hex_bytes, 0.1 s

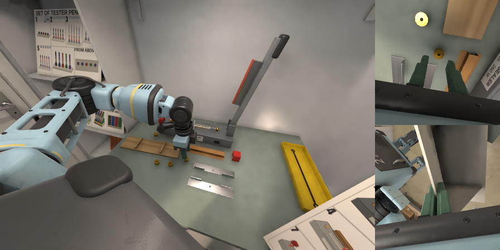R 398 205 -72, -47 87 -16, 82 50 28, 3. L -6 425 340, 5 100 -1, 29 -1 96, 33. Base. Head 37 39. Camera 486, 0 63 78, 100 0 0

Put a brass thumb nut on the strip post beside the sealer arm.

800800800800800800FF380980B85B800800800B3D800800800800800
